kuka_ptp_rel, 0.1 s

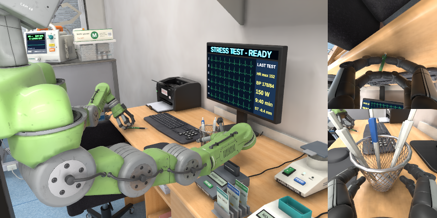R joints -16 66 -6 34 85 -88 39, 704 193 46, 8 88 -47, 100 -8 0, 87, tips 18 -52 146, 18 50 147, -18 51 147, -18 -50 147. L joints 61 63 0 41 87 -136 -128, 492 658 11, 45 -35 -82, 61 79 0, 5, tips 18 12 130, 18 -8 129, -18 -6 129, -18 6 129. Torso joints 504. Camera 87 -686 544, 40 87 -30, 90 -43 -5

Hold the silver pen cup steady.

R: GRIP(80.5)
R: SET_index({index_x 0.0, index_y -1.2, index_z 0.0})
R: SET_middle({middle_x 0.0, middle_y -2.1, middle_z 0.0})
R: SET_ring({ring_x 0.0, ring_y 1.2, ring_z 0.0})
L: GRIP(0.0)
L: SET_thumb({thumb_x 0.0, thumb_y 1.9, thumb_z 1.2})
L: SET_index({index_x 0.0, index_y -1.9, index_z 2.0})
L: SET_middle({middle_x 0.0, middle_y -2.0, middle_z 2.0})
L: SET_ring({ring_x 0.0, ring_y 2.0, ring_z 2.0})
